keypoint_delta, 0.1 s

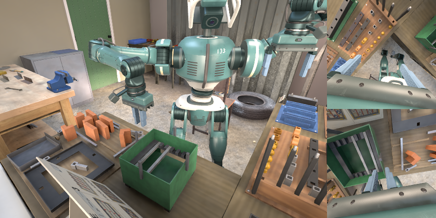R -93 353 556, 3 100 4, -82 0 58, 21. L 406 179 580, 0 100 0, -99 0 14, 110. Base. Camera 574, -1 48 88, 100 2 0

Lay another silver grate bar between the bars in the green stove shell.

R455511530505500509506500510 L500500500 B500500500
